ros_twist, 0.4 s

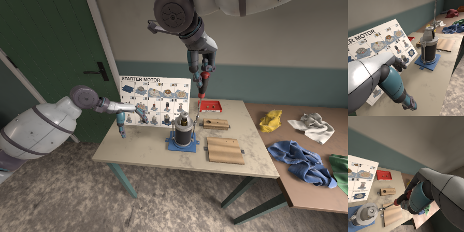R 646 -57 384, -8 -17 -98, 77 -63 5, 12, tips 21 36 153, 23 81 155, 9 56 79. L 619 245 125, -18 -25 -95, -81 58 0, 111, tips 21 8 153, 34 -123 155, 9 -124 154. Base. Camera 206 8 610, 72 7 -69, 9 -100 0

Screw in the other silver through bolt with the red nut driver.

right_twist: {linear: {x: 0.003, y: 0.003, z: -0.003}, angular: {x: 0.00, y: 0.01, z: 2.04}}
right_gripper: {position: 0.000}
right_thumb: {thumb_x: 0.000, thumb_y: 0.000, thumb_z: 0.000}
right_index: {index_x: 0.000, index_y: 0.000, index_z: 0.000}
right_middle: {middle_x: 0.000, middle_y: 0.000, middle_z: 0.000}
left_twist: {linear: {x: 0.000, y: 0.000, z: 0.000}, angular: {x: 0.00, y: 0.00, z: 0.00}}
left_gripper: {position: 0.111}
left_thumb: {thumb_x: 0.000, thumb_y: 0.000, thumb_z: 0.000}
left_index: {index_x: 0.000, index_y: 0.000, index_z: 0.000}
left_middle: {middle_x: 0.000, middle_y: 0.000, middle_z: 0.000}
cmd_vel: {linear: {x: 0.000, y: 0.000}, angular: {z: 0.000}}
